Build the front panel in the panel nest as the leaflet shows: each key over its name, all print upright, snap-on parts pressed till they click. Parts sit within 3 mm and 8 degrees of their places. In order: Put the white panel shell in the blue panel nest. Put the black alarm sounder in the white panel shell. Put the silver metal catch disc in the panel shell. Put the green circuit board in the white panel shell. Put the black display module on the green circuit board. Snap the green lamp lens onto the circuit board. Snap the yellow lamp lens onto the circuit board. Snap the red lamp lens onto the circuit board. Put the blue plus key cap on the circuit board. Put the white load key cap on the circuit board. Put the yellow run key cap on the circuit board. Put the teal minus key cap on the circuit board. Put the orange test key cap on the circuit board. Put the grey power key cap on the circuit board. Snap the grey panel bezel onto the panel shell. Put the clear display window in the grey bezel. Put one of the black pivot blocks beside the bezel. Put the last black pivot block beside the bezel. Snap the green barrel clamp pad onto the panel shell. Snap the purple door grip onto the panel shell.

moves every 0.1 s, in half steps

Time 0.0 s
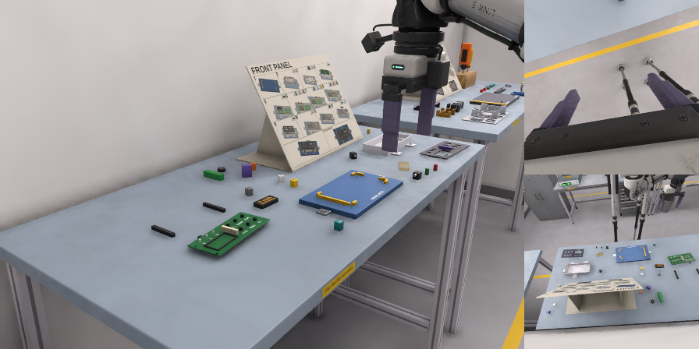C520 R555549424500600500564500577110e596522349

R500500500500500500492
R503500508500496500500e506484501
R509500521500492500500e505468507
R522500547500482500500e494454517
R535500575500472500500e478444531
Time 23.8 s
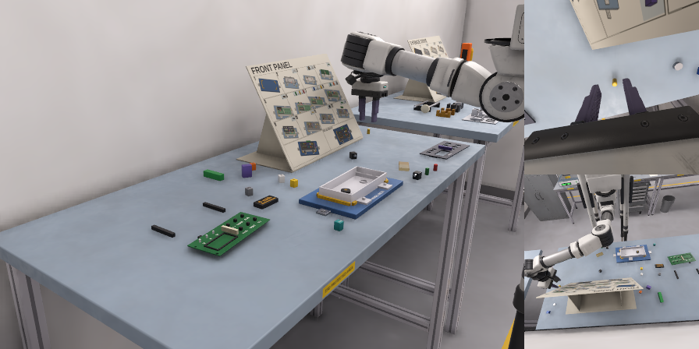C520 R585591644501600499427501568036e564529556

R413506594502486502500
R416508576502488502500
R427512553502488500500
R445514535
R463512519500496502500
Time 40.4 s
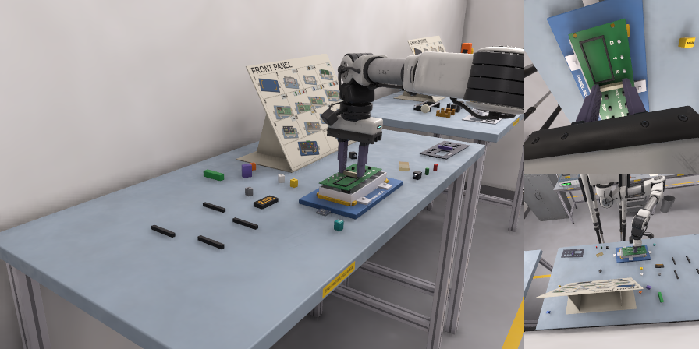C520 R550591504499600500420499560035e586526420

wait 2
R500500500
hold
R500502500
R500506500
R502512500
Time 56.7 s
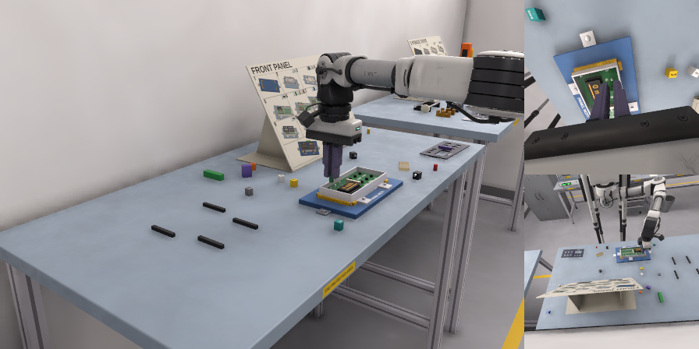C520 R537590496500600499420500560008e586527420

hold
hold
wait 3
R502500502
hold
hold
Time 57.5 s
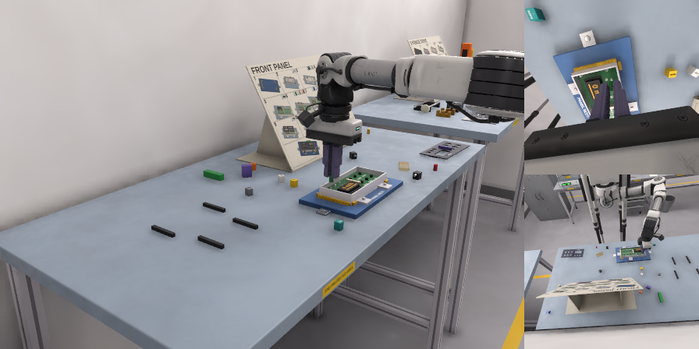C520 R537589496500600499420500560008e586527420

hold
R500508500
R500512498
R500512500
R500508500
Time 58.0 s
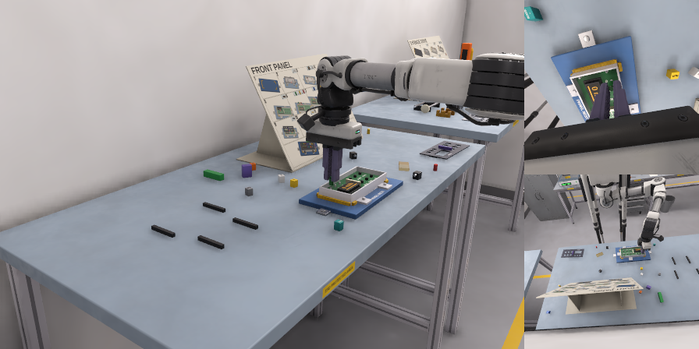C520 R537591496500600499420500560008e586528419

hold
hold
hold
R500502498
R500504500498500500500
R500510500
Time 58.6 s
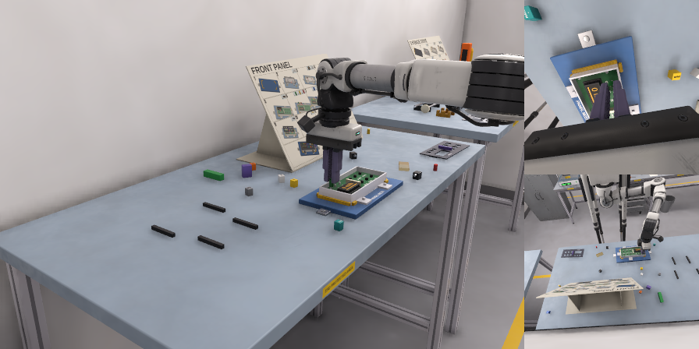C520 R537592496500600499420500560008e586528420

R500514500
hold
R500504500
hold
hold
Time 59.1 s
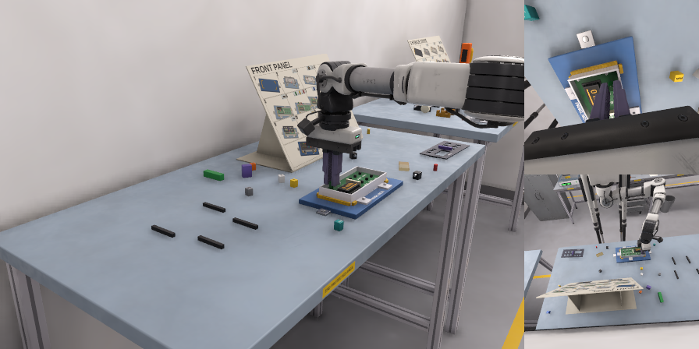C520 R537594496500600499420501560008e585529420

R500506500
R500510500
R500514500
R500516500
hold
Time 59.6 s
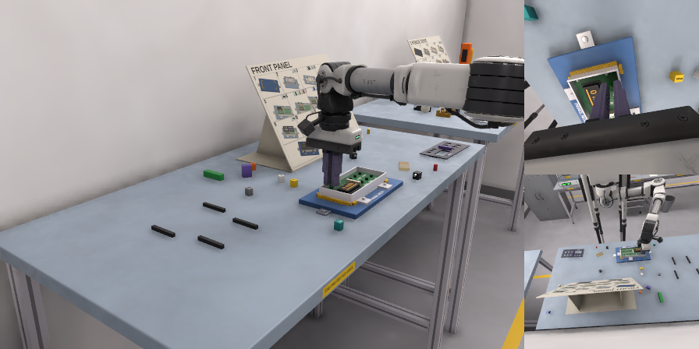C520 R537594496499600499420500560008e585529420

hold
R500508500
R500504500
R500502500
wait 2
R500502500500498500510
R500502500500498500507
hold
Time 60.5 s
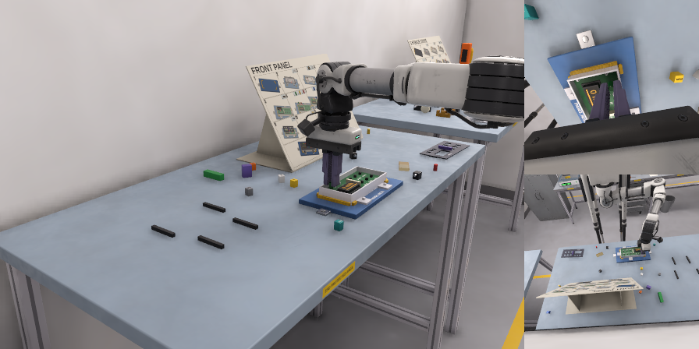C520 R537594496499600499420500560008e585529420

hold
hold
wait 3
R500492500
R502480502
R506474513
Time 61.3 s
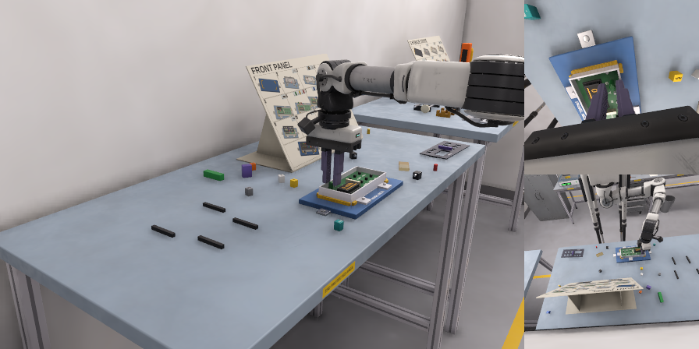C520 R537592496500600499420500560015e586528420

R514476528500500500517
R531486558
R543494584
R555498604
R558500610
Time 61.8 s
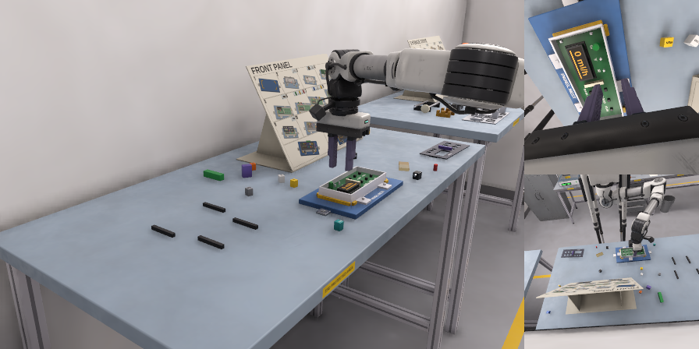C520 R545589512499600499420500559032e579525429

R559500617
R559500619
R557500618
R557500618500502498500e458504605
R555500618
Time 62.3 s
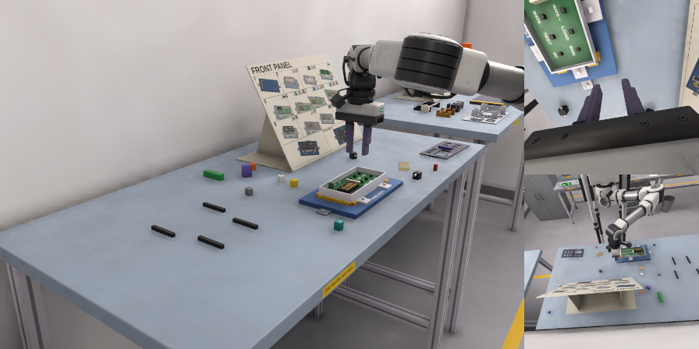C520 R559589539499600499420500560032e567523453

R553500618
R553500620
R551502620
R549502621
R547502623
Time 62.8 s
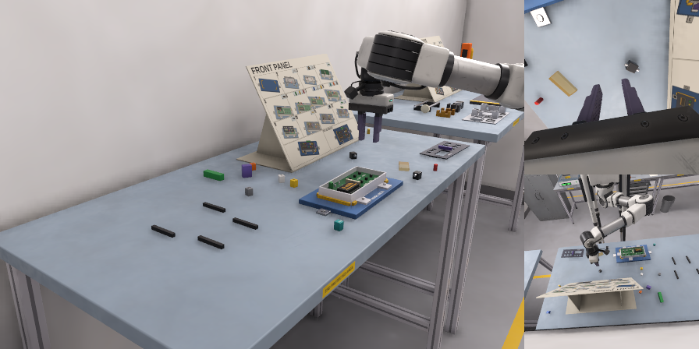C520 R574589573500600499420501560032e563524484

R547500623
R543502623
R538502624
R536502628
R530502627
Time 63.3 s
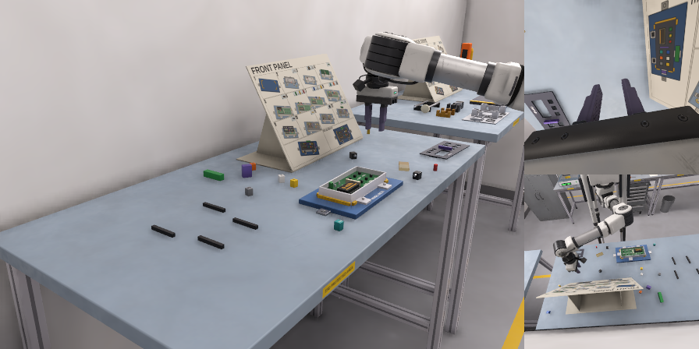C520 R585589605500600499420501560032e570526516

R526502628
R515502629
R510506626
R498510609500500500500
R493516584
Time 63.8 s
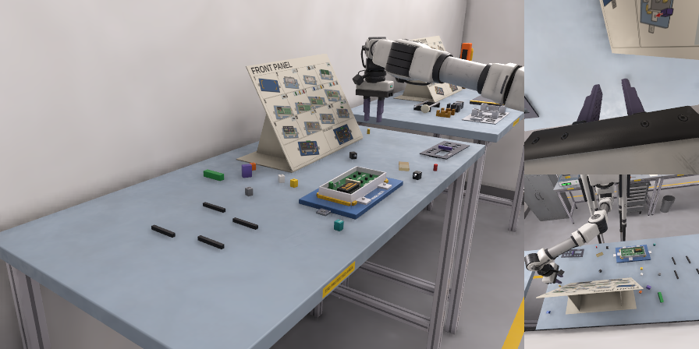C520 R589589634500600499420501560032e590532546

R490520549
R493520523
R493514507
hold
hold
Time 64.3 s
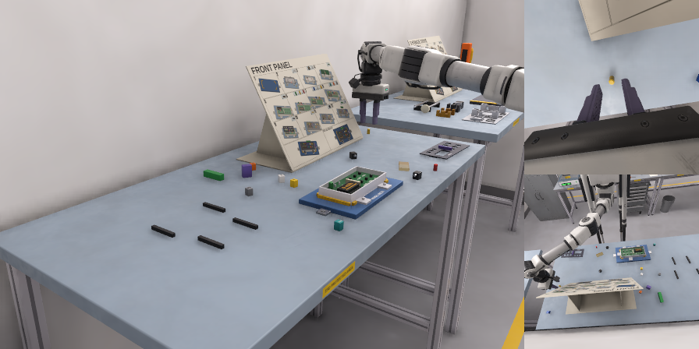C520 R588593643500600500420501560032e599536554

hold
hold
hold
R498500500
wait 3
R502514500
R504526501
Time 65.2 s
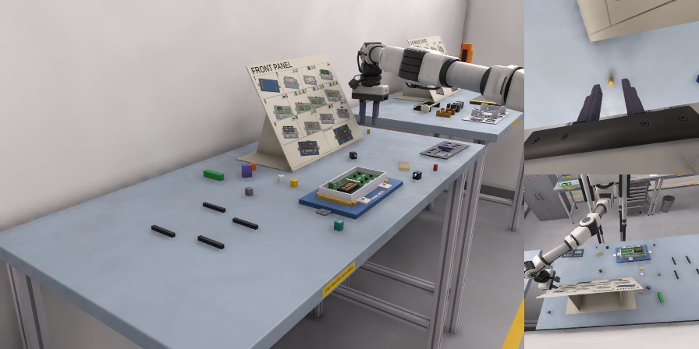C520 R588594643500600500420500560032e598536553

R502528500
R500522500
R500516500
R502512500
R500506500
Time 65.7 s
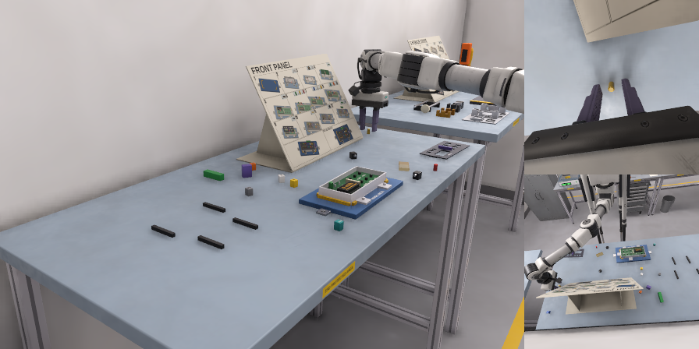C520 R588599643500600500420500560032e598539553

hold
R500500500500500500467
hold
hold
hold
hold
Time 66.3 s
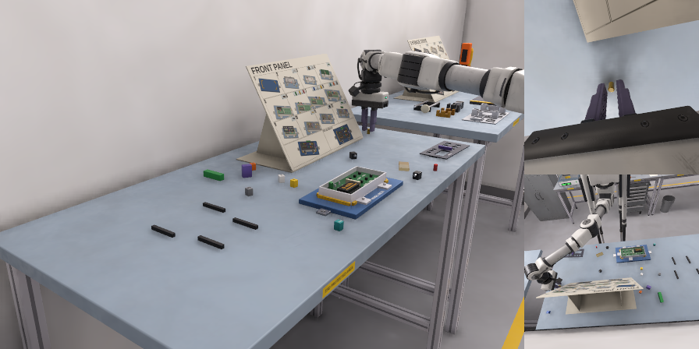C520 R588599643500600500420500560009e598539553

hold
hold
hold
R500480500
R498458498
R494444485
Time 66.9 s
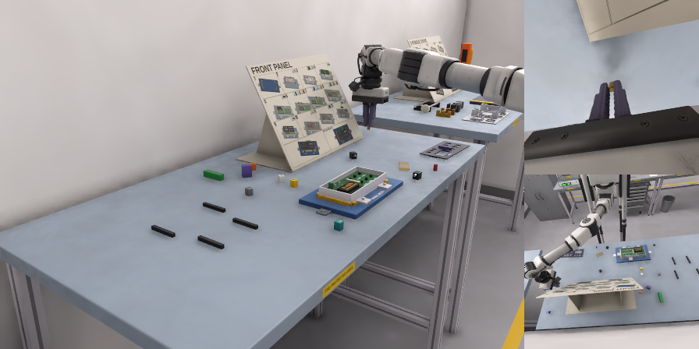C520 R588595643500600500420500560008e598537553

R488446468
R478456439
R469468409
R462482388
R459492378500500498500
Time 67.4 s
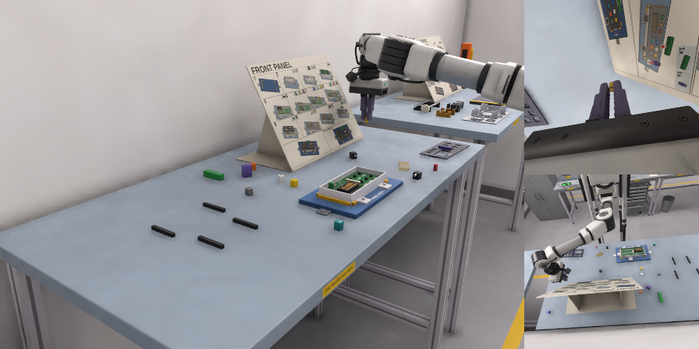C520 R581586623500600500420500560008e581529535

R458498374
R458498374500500500500
R458498374
R458498374
R458500374
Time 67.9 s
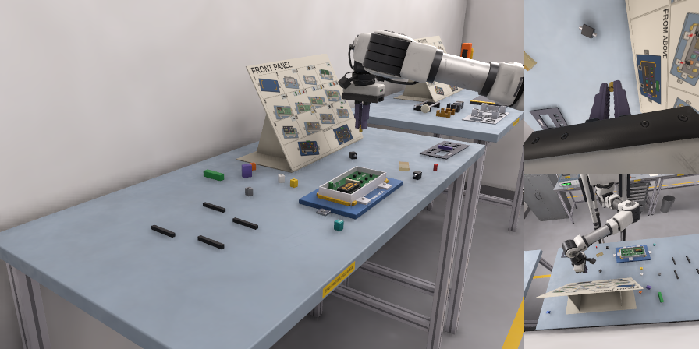C520 R572586594499600500420499560008e566525503

R458500376
R458500376
R456500375
R456498375500500500500
R458498376
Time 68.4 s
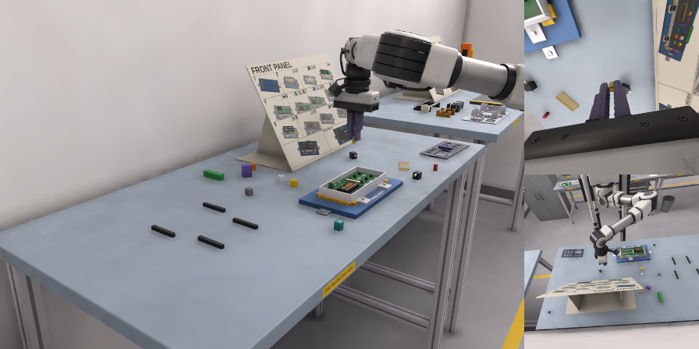C520 R560586559499600500420499560008e563523471

R458500374
R458500376
R458500376
R458500376
R458500376
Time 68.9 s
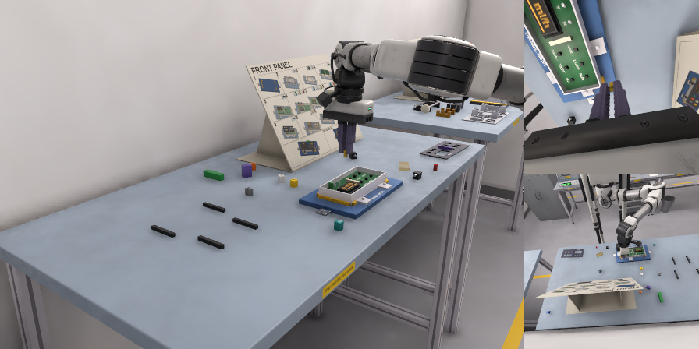C520 R549586527500600500420500560008e572524442

R457500377
R459502384
R463504396500500502500
R474508424
R484510452
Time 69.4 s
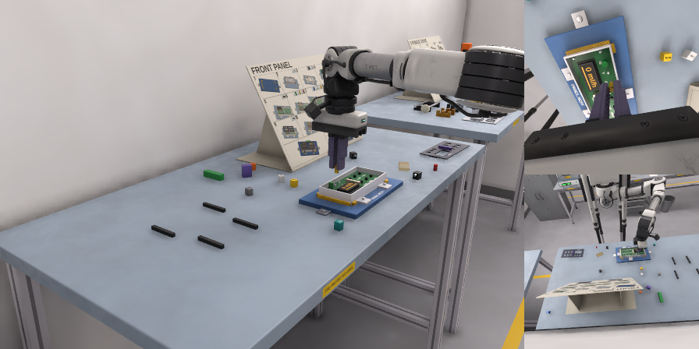C520 R540587502499600500420499560008e584526422

R493506477
R497502494
hold
hold
R500514500
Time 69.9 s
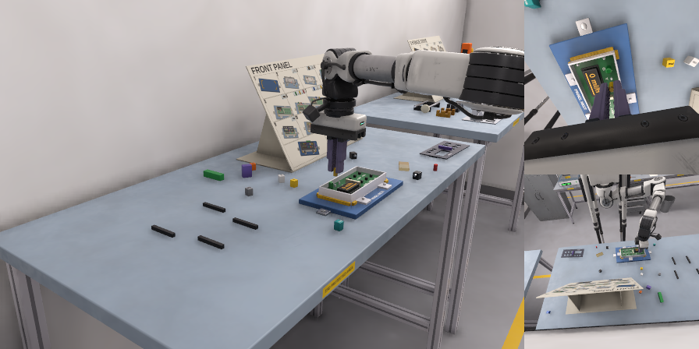C520 R540588500499600500420499560008e585526421

R502526500
R502524500
R500512500
R500504500
hold
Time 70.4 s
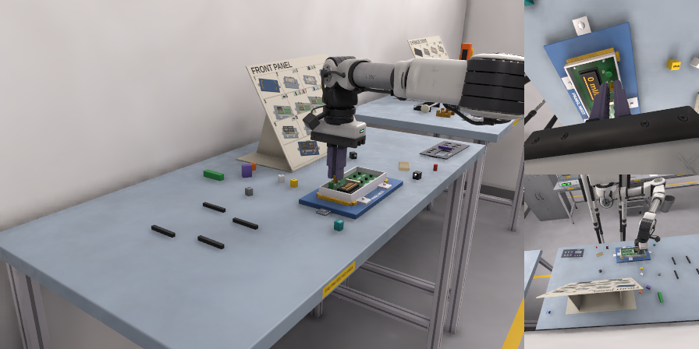C520 R540592500499600500420499560008e585528421

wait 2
R500502500
R500504500502500500500
R500510500
R500512500
R500510500
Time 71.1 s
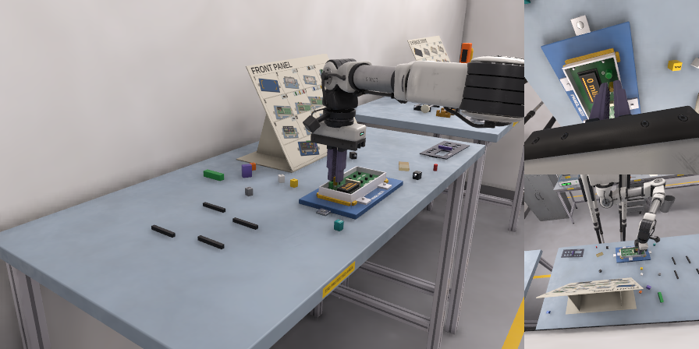C520 R540593500499600500420499560008e585529420

hold
hold
hold
R500506500
R500510500
R500514500
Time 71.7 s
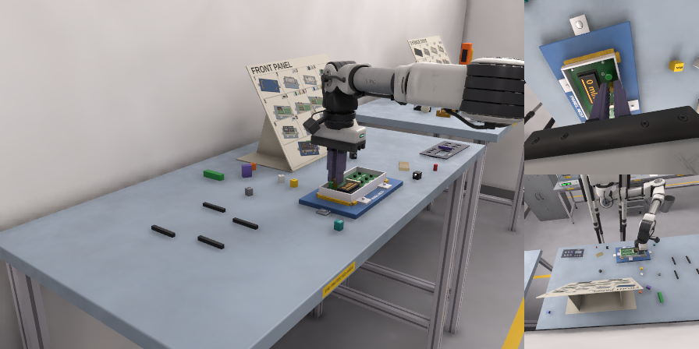C520 R540594500499600500420499560008e585529420

R500516500
R500516500
hold
R500508500
R500504500
hold
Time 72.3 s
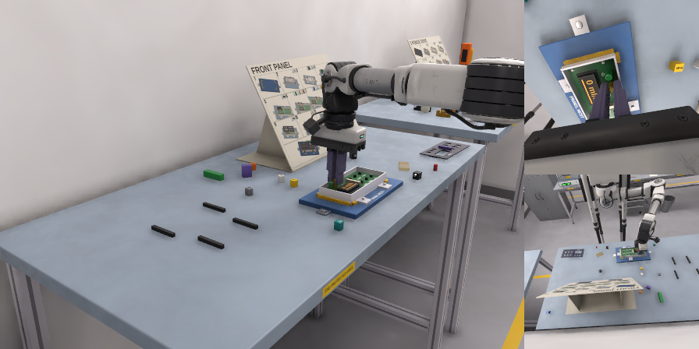C520 R540594500499600500420499560008e585530420

R500502500
hold
hold
R500504502500500500510
R500504502500500500507
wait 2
R498504502
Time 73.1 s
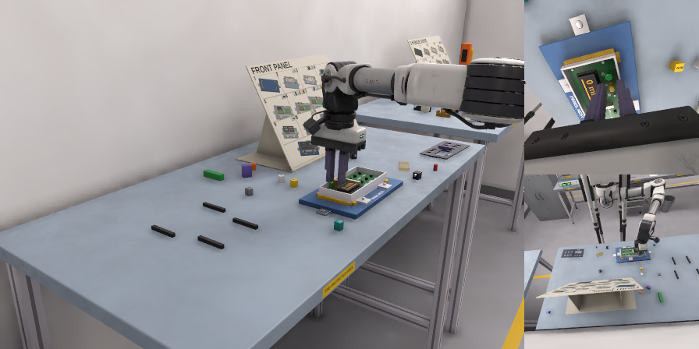C520 R540594500498600500420499560016e585529420

hold
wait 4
R500490500
R502478500
R511472507
R526476516500500500517
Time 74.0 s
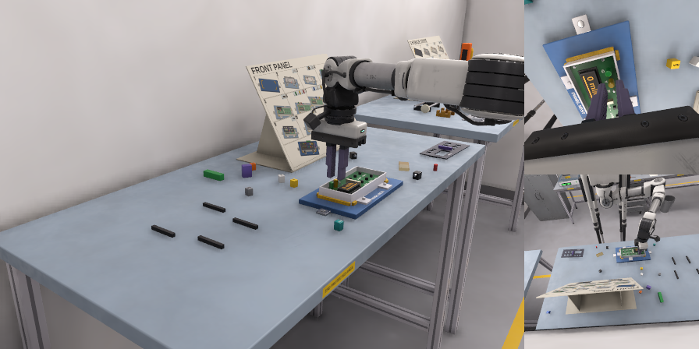C520 R540591500499600500420499560015e585528421

R552484535
R576494550
R595498561
R602500566
R606500568500500498500
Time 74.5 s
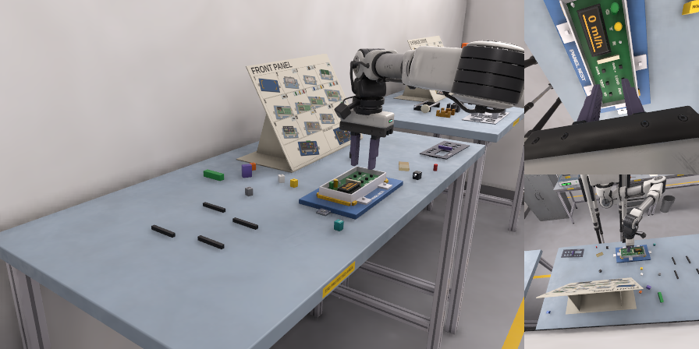C520 R560589513498600500420498560032e583524425

R606500568
R606500568
R606500568
R606500568498500498500e455488585
R606500568
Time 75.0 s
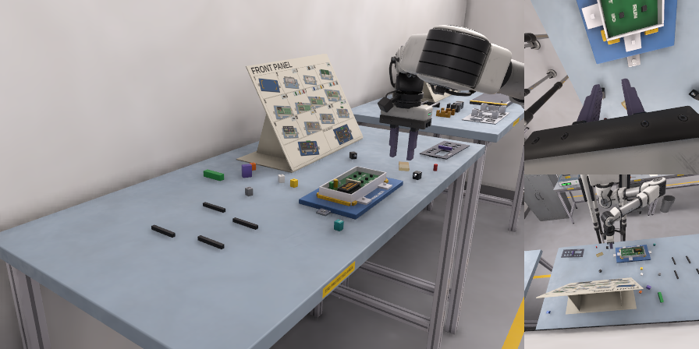C520 R587589531499600500420499560032e573520441

R604500568
R600500565
R586506555
R567512543
R541518526
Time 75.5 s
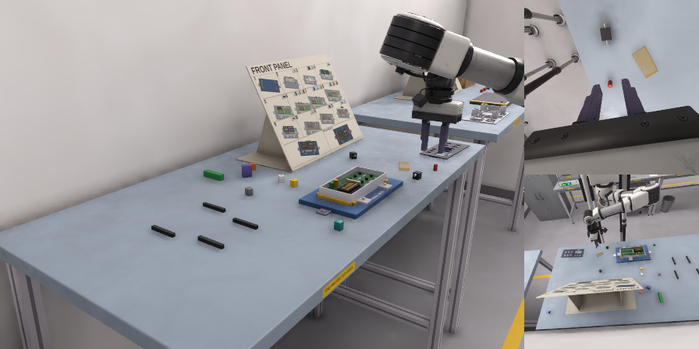C520 R610590546500600500420500560032e566516468

R521518513
R506512503
R502504500
hold
hold
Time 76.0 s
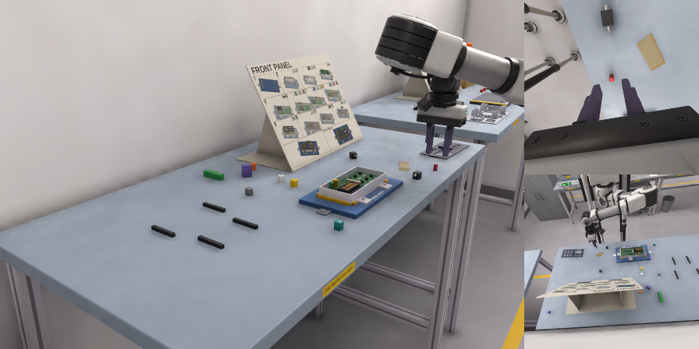C520 R613593547500600500420500560032e565517472

R500514500500498500500
R500528500
R500534500
R500532502
R502524500
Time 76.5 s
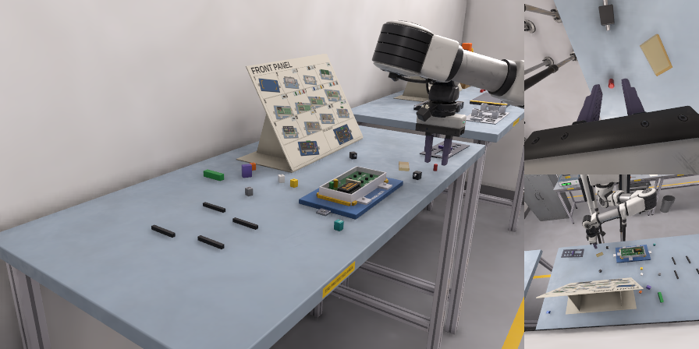C520 R613599548500600500420500559032e564519474

R500516500
R500508500
hold
hold
R500500500500500500467
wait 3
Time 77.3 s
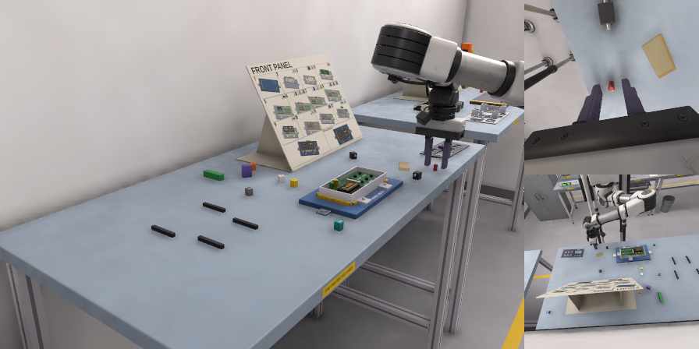C520 R613601548500600500420500559032e564520474

hold
hold
hold
hold
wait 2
R500478500
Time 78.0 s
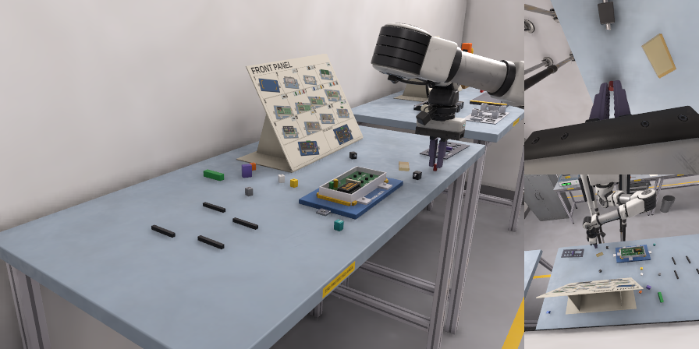C520 R613601548500600500420500559008e564520474

R496458498
R485444492
R472444482
R446452467
R422464451
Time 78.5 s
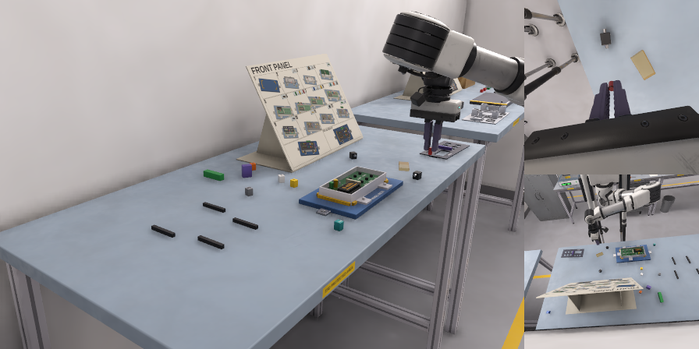C520 R607589544500600500420500559008e567515464

R403482441
R393494436
R390500433
R390500433
R390502433
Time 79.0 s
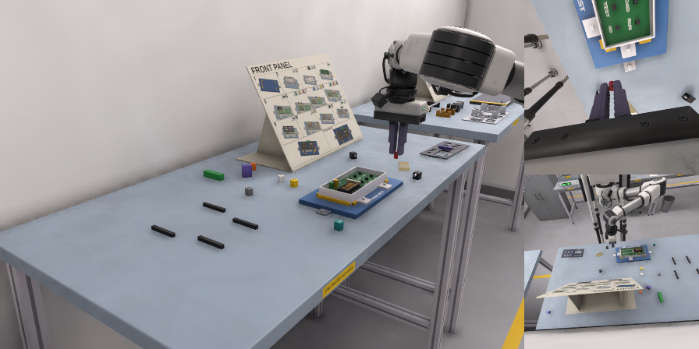C520 R578586526501600500420500559008e575520437

R390502433500500502500
R390502433
R392500433
R397502436
R407506443
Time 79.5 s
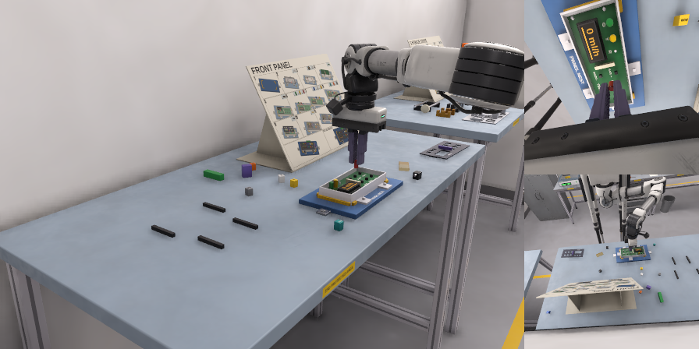C520 R551586509500600500420500559008e582525424

R431508459
R457510474
R481506489
R492502497
hold
hold
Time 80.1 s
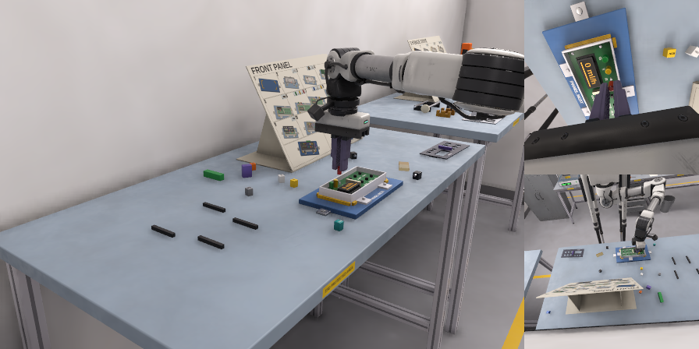C520 R543588504500600500420500559008e583527423

hold
hold
hold
R502500502
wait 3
R502514498
